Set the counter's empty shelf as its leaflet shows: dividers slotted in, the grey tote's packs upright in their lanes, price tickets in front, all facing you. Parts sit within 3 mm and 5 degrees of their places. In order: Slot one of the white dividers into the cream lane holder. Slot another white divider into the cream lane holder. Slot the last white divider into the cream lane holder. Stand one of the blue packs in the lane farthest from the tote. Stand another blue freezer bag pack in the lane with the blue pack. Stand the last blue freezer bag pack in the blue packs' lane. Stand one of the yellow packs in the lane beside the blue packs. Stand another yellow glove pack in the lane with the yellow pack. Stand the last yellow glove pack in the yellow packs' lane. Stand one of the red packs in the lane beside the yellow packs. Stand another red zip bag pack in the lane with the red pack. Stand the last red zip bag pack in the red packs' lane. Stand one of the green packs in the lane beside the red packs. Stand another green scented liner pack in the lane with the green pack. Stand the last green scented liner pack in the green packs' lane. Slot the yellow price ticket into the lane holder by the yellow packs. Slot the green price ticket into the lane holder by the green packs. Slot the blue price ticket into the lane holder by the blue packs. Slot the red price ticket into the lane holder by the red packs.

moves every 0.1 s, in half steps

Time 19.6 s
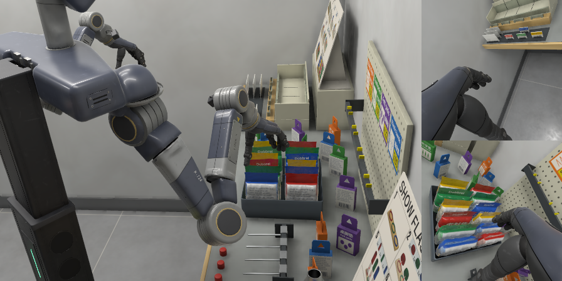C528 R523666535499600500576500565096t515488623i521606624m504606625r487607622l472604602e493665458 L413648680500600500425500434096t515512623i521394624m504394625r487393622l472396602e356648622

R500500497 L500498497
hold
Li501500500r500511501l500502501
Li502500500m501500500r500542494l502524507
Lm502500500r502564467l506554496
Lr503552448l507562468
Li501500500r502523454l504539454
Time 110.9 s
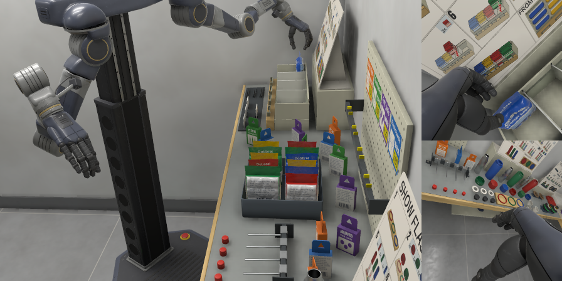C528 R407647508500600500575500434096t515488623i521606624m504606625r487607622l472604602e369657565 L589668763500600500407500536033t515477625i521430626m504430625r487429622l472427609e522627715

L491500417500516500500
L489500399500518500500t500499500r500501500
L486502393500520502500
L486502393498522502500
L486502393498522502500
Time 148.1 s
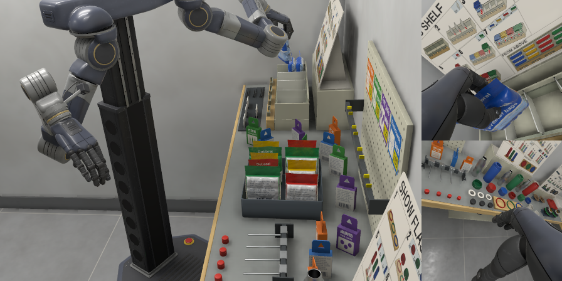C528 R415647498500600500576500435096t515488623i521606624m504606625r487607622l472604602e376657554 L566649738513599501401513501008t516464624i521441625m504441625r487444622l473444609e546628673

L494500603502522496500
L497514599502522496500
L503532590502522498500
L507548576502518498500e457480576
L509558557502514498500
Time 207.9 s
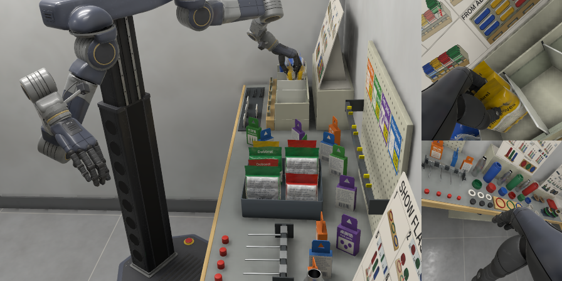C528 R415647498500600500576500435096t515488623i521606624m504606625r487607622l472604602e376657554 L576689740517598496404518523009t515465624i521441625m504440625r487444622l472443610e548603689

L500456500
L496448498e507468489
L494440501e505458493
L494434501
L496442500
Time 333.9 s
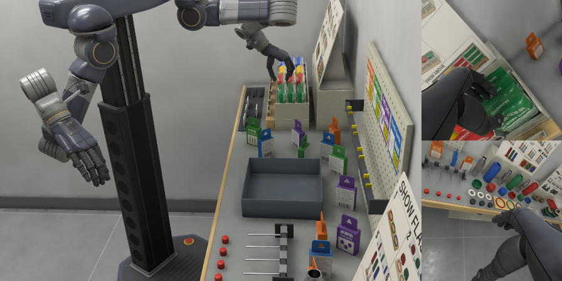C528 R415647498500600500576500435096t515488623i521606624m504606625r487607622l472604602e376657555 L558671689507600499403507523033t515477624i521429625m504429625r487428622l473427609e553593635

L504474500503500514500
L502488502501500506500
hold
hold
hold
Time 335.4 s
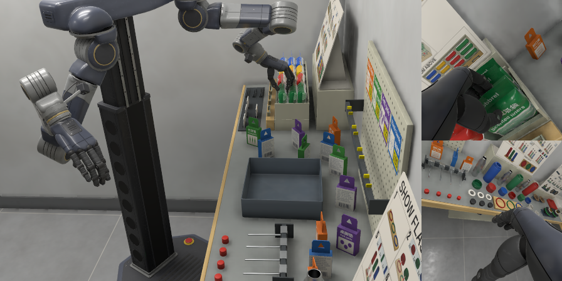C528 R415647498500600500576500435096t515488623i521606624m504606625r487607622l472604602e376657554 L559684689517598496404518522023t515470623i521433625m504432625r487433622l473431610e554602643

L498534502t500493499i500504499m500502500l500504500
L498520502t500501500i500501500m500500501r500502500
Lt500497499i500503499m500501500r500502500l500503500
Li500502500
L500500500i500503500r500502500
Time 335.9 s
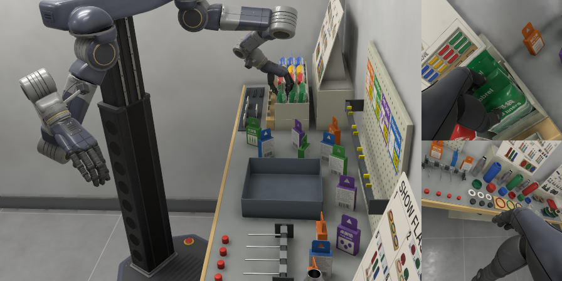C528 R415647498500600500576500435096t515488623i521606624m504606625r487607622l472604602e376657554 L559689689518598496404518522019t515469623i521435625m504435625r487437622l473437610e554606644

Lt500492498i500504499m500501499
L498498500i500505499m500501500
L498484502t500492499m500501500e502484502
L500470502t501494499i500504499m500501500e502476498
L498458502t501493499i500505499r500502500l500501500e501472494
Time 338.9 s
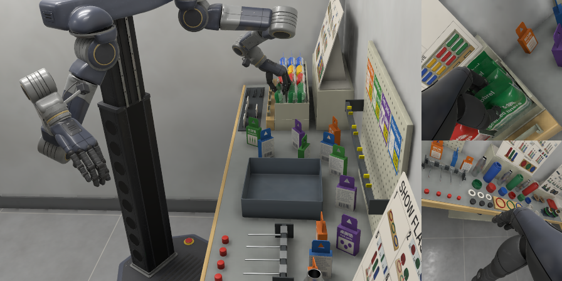C528 R415647498500600500576500435096t515488623i521606624m504606625r487607622l472604602e376657554 L556688690515599498405515529009t516464623i521439625m504440625r487442622l473442610e554606645

hold
hold
hold
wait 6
L500494502500500502500
L502490502500500504500
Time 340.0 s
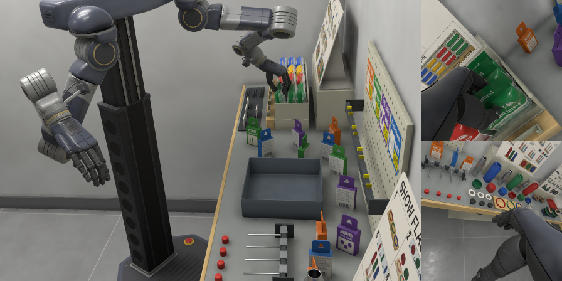C528 R415647498500600500576500435096t515488623i521606624m504606625r487607622l472604602e376657554 L557688690515599498405515529009t516464623i521439625m504440625r487442622l473442610e554606644

L506494499503498508500
L508498499503496512500
L506500499503498510500
L500502500
L498502500
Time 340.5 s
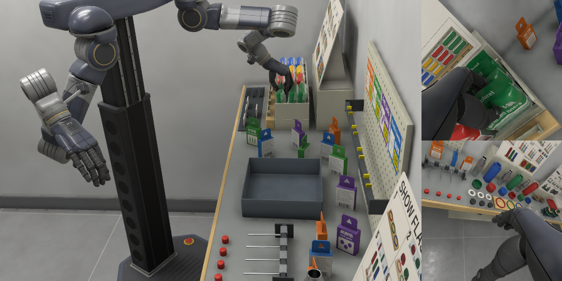C528 R415647498500600500576500435096t515488623i521606624m504606625r487607622l472604602e376657554 L558687690507600500404507527009t516464623i521439625m504440625r487442622l473442610e553603639

L498504502
hold
hold
hold
hold
L496500500497496494500t500493498l500499500
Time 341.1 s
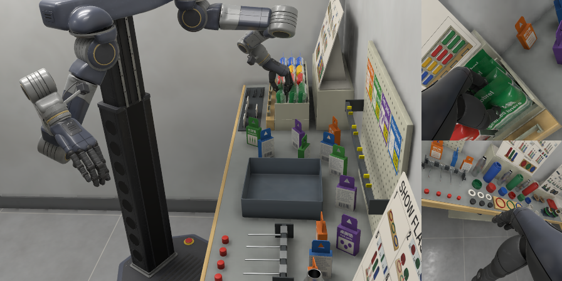C528 R415647498500600500576500435096t515488623i521606624m504606625r487607622l472604602e376657554 L558688690508600501404507527009t516464623i521439625m504440625r487442622l473442610e553604639

L494500503497492490500t500499500i500501500m500498500r501497499l500496500e503498516
L492500503497492488500t499507501i500495500m500494500r501492499l499490500
L492500503497492486500t499507501m500495500l501493500
L492500503497492488500t500513501i500491500m500490501r500489500l501491500
L496498500t500510500l500493500
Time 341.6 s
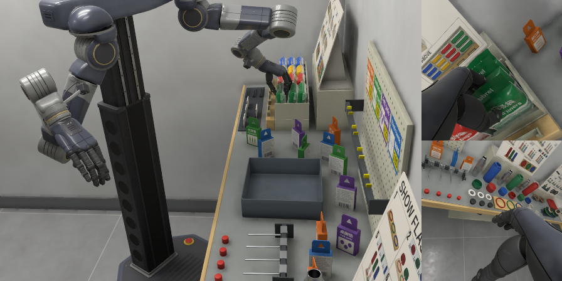C528 R415647498500600500576500435096t515488623i521606624m504606625r487607622l472604602e376657554 L557688690519598499404518520023t515472624i521434625m504433625r488434622l473433610e554605644

L498482500500498500500t500506500i500495500m500495500r500495500
L500466500500498504500t500501500i500499500e501468490
L500456500501500506500
L500452502501500508500
L504446502499500514500m500501500
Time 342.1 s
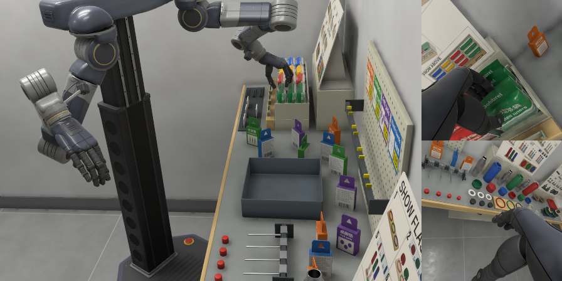C528 R415647498500600500576500435096t515488623i521606624m504606625r487607622l472604602e376657554 L557679690515599499403515519034t515478625i521429625m504429625r488429622l472427610e554598640

L508444499500500520500e490446457
L508452499502500520500e487452465
L506466501501500514500
L502482502501500508500
hold
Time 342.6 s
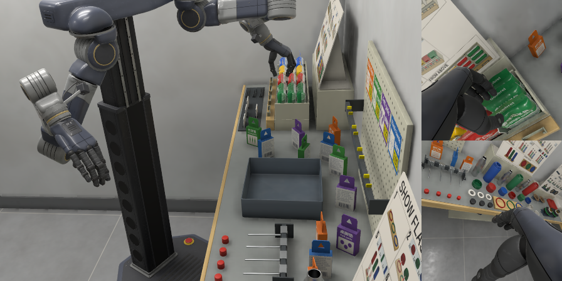C528 R415647498500600500576500435096t515488623i521606624m504606625r487607622l472604602e376657554 L558668690500600500402500519033t515478625i521429625m504429625r488429622l472427610e551588632

L498500502
hold
hold
hold
hold
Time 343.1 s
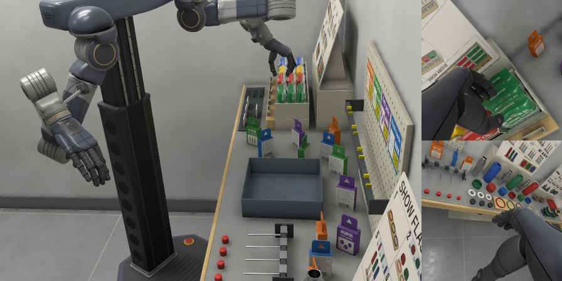C528 R415647498500600500576500435096t515488623i521606624m504606625r487607622l472604602e376657554 L558668690500600500402500519033t515478625i521429625m504429625r488429622l472427610e551588632

hold
hold
hold
hold
Lt500503501i500496501m500498501r500501500
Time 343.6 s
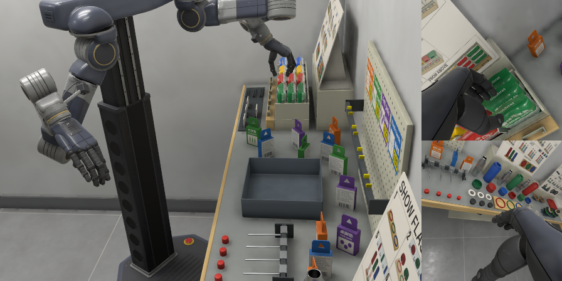C528 R415647498500600500576500435096t515488623i521606624m504606625r487607622l472604602e376657554 L558668690500600500402500519033t515478625i521429625m504429625r488429622l472427610e551588632

Lt500513502i501486502m500490502r500510495l501504499
Lt500525501i502473501m501478502r501526479l504521490
Lt500529498i503472498m502471500r502530458l507533472
Lt500522496i502482497m502474498r503520455l506528457
Li501491497r501506467l502513464
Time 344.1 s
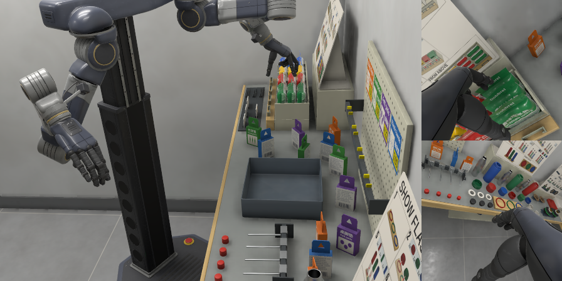C528 R415647498500600500576500435096t515488623i521606624m504606625r487607622l472604602e376657554 L558668690500600500402500519092t515507625i523400626m506400627r490460582l479460583e551588632

Ll500502478
Ll500499492
Lr500500498l500499497
Ll501500498
L490498505t500493502i500502500m500505500l500500499
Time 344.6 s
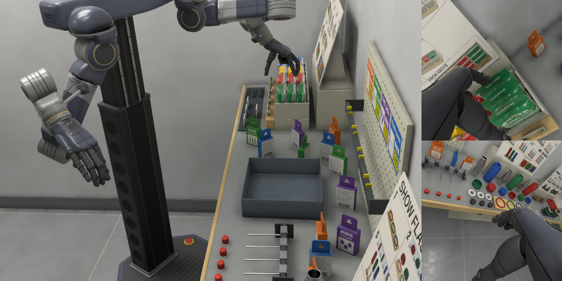C528 R415647498500600500576500435096t515488623i521606624m504606625r487607622l472604602e376657554 L558668690500600500402500519096t515512623i523398626m506394625r490460567l478461561e551588632

L475498512498498500500i500502500
L456498524t500486501i500508499m500512500
L439498534500498500500t500487500m500513500e515512557
L431498539t500490500m500512500
L429498539500498500500t500489500i501508499m500512500
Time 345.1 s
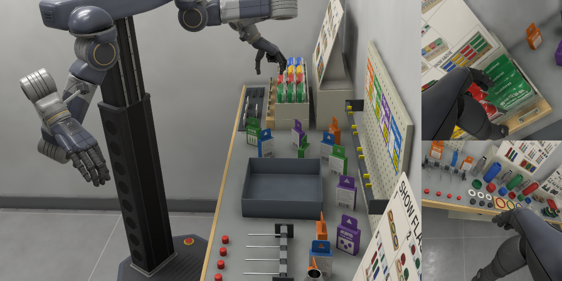C528 R415647498500600500576500435096t515488623i521606624m504606625r487607622l472604602e376657554 L547668695500600500401500517074t515497624i523408626m506407625r490460566l478461560e555592644

L435498534500496500500t500487500i500512500m500512500
L452498525t500488500i500513500m500512500e503514556
L469498515t500490500i500512500m500512500
Lt500491500i500512500m500512500
L496500502t500491500i500512500m500512500
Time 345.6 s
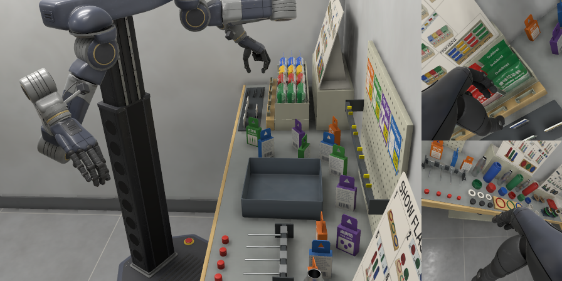C528 R415647498500600500576500435096t515488623i521606624m504606625r487607622l472604602e376657554 L534667702500600500401500516038t515480625i524426625m506427625r490460566l478461560e556596657

Lt500490500i500512500m500510500
Lt500496500i500505500m500505500
Lt500496500i500505500m500503500
Lt500498499i500501500
Lt500498500i500502500
L497500506500498500500t500497499m500501499
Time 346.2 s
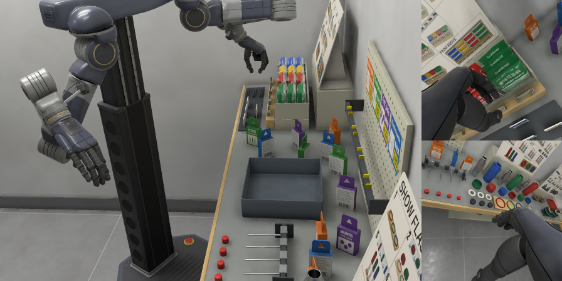C528 R415647498500600500576500435096t515488623i521606624m504606625r487607622l472604602e376657554 L534667702500600500401500516018t515470624i524437625m506437625r490460566l478461560e556596657

L492500517502494502500t501493499i500503499m500503499r500499498l501499498e500512504
L487500529506490501500t500499500i500501500m500501500r500499500l501500500e499524508
L484500540510486501500t500496499i500502499m500502499r500500499l500500499e497538508
L479502550512484501500t500503501i500499501m500499501r500500501l500500501e497546512
L475500557514482501500e493556515
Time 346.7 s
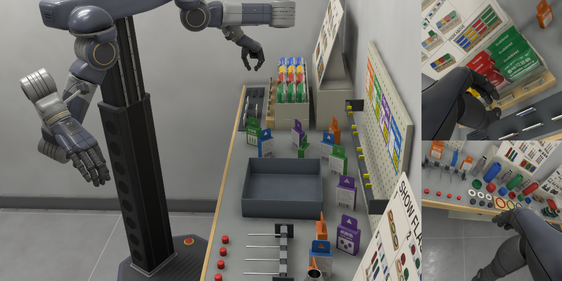C528 R415647498500600500576500435096t515488623i521606624m504606625r487607622l472604602e376657554 L531668711498600507400498505012t515466624i524439625m506439624r490460565l479461559e555604660

L472496563518480500500e489562515
L468492567520480502500t500501500e483568516
L466488567520482500500e476578520
L468486565522484498500e470582519
L470484563522486498500e461584518
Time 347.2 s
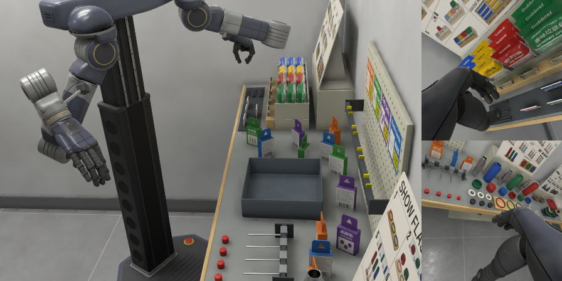C528 R415647498500600500576500435096t515488623i521606624m504606625r487607622l472604602e376657554 L523665728495597522401498488015t515469624i524438626m506438625r490460566l479461560e549624665

L475482557522490498500e453584514
L481484550520496498500e445586513
L486486542518500496500e435586512
L493490531514504495500e429580509
L500496518509510493500e422574505
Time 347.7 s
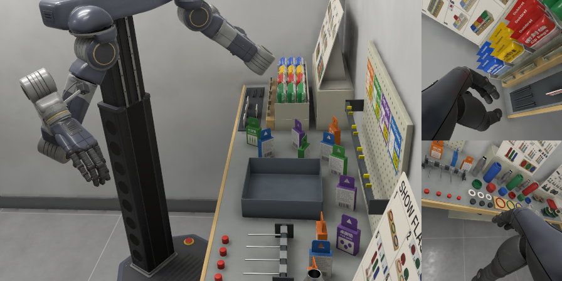C528 R415647498500600500576500435096t515488623i521606624m504606625r487607622l472604602e376657554 L518661743497592540401504484015t515469624i524438626m506438625r490460566l479461560e533647669

L509506507505514493500e416570500
L514516495499518494500e415562496
L516524482493520493500e415552492
L519532472487520491500e414544488
L521538462481522490500e418538484
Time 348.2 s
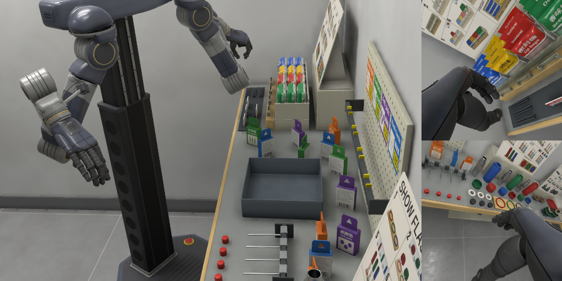C528 R415647498500600500576500435096t515488623i521606624m504606625r487607622l472604602e376657554 L523666740509593536400510500015t515469624i524438626m506438625r490460566l479461560e510664668

L520544452477522488500e424530481
L517544446473520489500e431522476
L515540446473516489500e439514476
L513536449473514489500e452510476
L510530453475512488500e462508479
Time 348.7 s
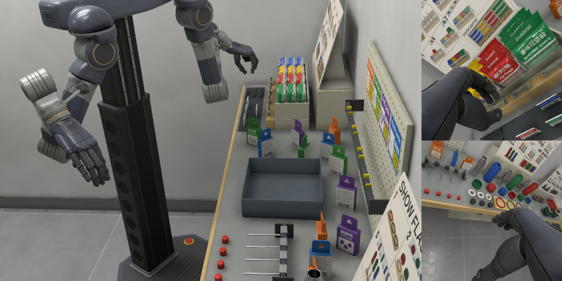C528 R414647498500600500576500435096t515488623i521606624m504606625r487607622l472604602e376657554 L528677724523597509403522513015t515469624i524438626m506438625r490460566l479461560e491669661

L506522461479508490500e472504483
L503514472485504493500e481502486
L502510482490504497500e487502491
hold
L500502500
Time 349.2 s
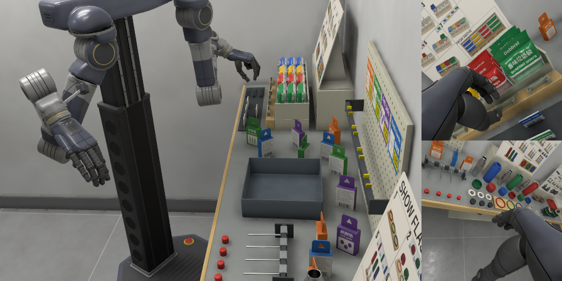C528 R414647498500600500576500435096t515488623i521606624m504606625r487607622l472604602e376657554 L530681716528596496405529515015t515469624i524438626m506438625r490460566l479461560e486670658

L500500502500500498500
hold
hold
L490516483
L481532466
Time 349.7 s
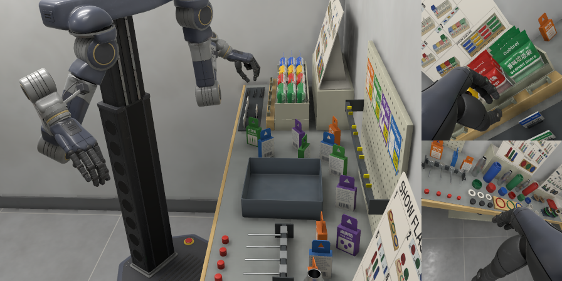C528 R415647498500600500576500435096t515488623i521606624m504606625r487607622l472604602e376657554 L529683715529596495406530515015t515469624i524438626m506438625r490460566l479461560e484670656

L469546451
L462558439
L462562433
L464558437
L471548450
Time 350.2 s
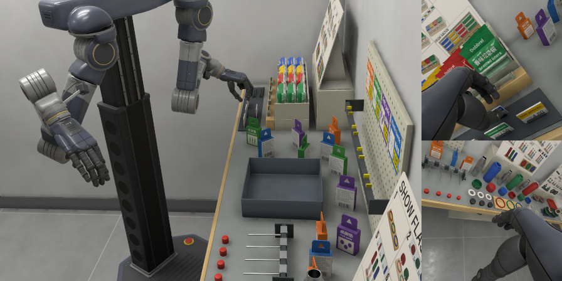C528 R414647498500600500576500435096t515488623i521606624m504606625r487607622l472604602e376657554 L521696700529596496406529515015t515469624i524438626m506438625r490460566l479461560e464665636

L479536466
L488520483
hold
hold
hold
hold
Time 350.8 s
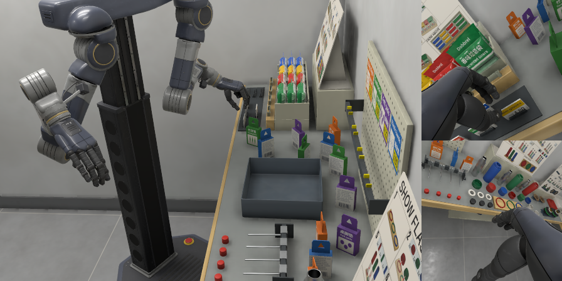C528 R414647498500600500576500435096t515488623i521606624m504606625r487607622l472604602e376657554 L517703694529596496406530515015t515469624i524438626m506438625r490460566l479461560e459662631

L505516493500498502500
L509532485500496502500
L507538485500494500500
L507540489
L506534495
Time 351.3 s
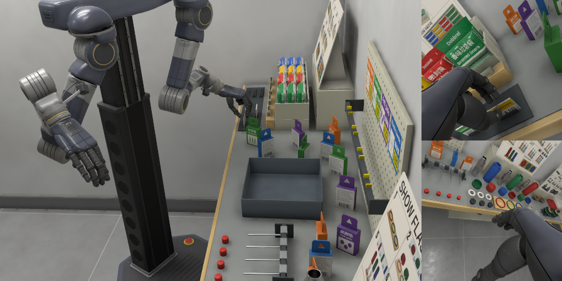C528 R414647498500600500576500435096t515488623i521606624m504606625r487607622l472604602e376657554 L518711690529596497405529512015t515469624i524438626m506438625r490460566l479461560e457660628

L504526500
L502514502
L500504502
hold
Lt500496500i500506500m500505500
Lt500495500
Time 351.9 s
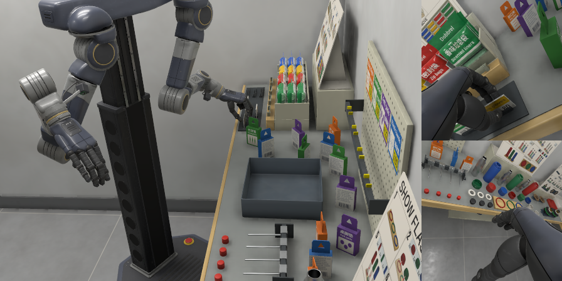C528 R414647498500600500576500435096t515488623i521606624m504606625r487607622l472604602e376657554 L519714690529596497405529512015t515469624i524438626m506438626r490460566l479461560e457660628

Li500507499m500506499
Lt500496500i500507499m500506499
Lt500496500i500506500m500505500
Lt500496500i500504500m500504500
Lt500497499i499501499m500500499
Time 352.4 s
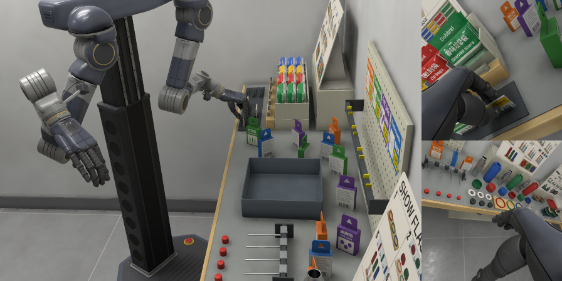C528 R414647498500600500576500435096t515488623i521606624m504606625r487607622l472604602e376657554 L519714690529596497405529512001t515463625i524448626m506447626r490460566l479461560e457660628

Lt501492497i499503498m500502498r500500498l500500498
L500502502t501487495i498505497m500504497r500500497
Lt501487495i498507497m500506497l501500497
L500498502i498508497m499507497r500500497
L500486502r500500497l501499498
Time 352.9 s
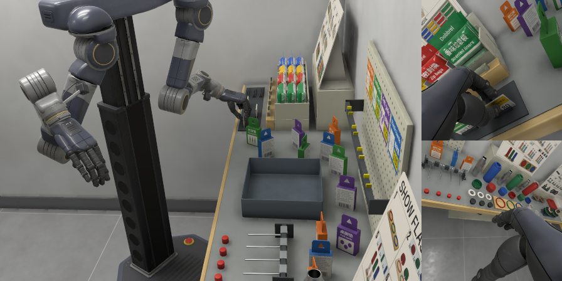C528 R414647498500600500576500435096t515488623i521606624m504606625r487607622l472604602e376657554 L519714690529596497405529512000t515461624i523448625m507447625r490460563l479461557e457660628

L500474502l501500498e505498493
L500470502i498507497r500500497l500500498
L500472502
L500484500r500499497l500500498
hold
